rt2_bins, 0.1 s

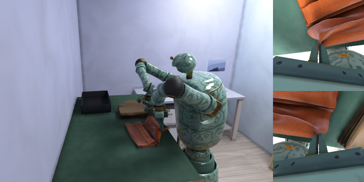R 340 -114 95, -12 -8 -99, 48 -87 1, 4. L 324 105 95, -14 8 -99, -42 -91 -1, 6. Base. Camera 685 1132 677, -18 -94 -30, -98 18 1

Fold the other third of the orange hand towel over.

0 131 128 138 129 126 124 246 131 129 138 127 125 131 243 128 128 128
